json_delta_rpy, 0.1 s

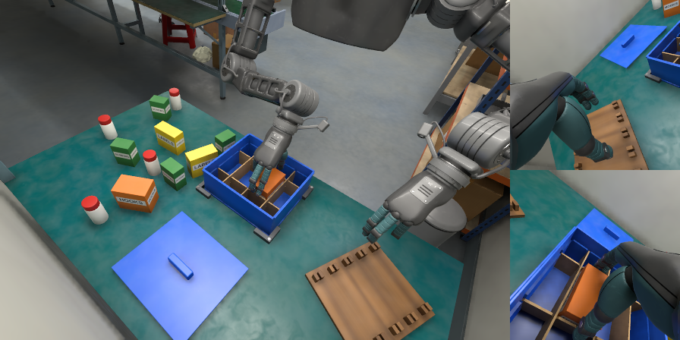R 475 14 83, -1 0 -100, 99 -16 -1, 96, tips 15 -11 124, 24 104 125, 6 104 125, -10 40 64. L 535 296 178, 0 0 -100, -90 44 0, 70, tips 15 -4 124, 24 -89 126, 7 -89 126, -10 -40 66. Base. Camera 922 167 630, -61 -27 -74, -48 87 8

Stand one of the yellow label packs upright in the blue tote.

{"right": {"position": {"x": -0.1, "y": -7.1, "z": 12.4}, "rotation": {"roll": 0.0, "pitch": 0.0, "yaw": 1.7}}}
